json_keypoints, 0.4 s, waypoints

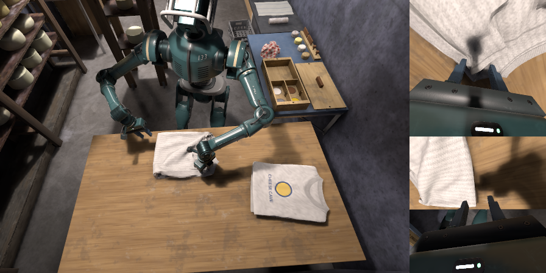R 412 -195 98, -10 34 -93, 26 -90 -36, 44. L 490 161 26, 1 0 -100, -88 47 -1, 51. Base. Camera 907 297 1060, -50 -16 -85, -26 97 -3
{"right": {"points": [423.3, -236.3, 210.6, 403.5, -166.4, 109.8, 419.8, -224.0, 87.0]}, "left": {"points": [489.2, 161.5, 146.1, 458.6, 177.6, 25.9, 521.2, 144.4, 26.4]}, "base": [0.0, 0.0, 0.000]}

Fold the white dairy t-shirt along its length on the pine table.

{"right": {"points": [423.3, -236.0, 210.5, 403.5, -166.2, 109.7, 419.8, -223.7, 87.0]}, "left": {"points": [489.3, 161.5, 141.1, 458.6, 177.6, 20.9, 521.2, 144.4, 21.4]}, "base": [0.0, -0.2, 0.000]}
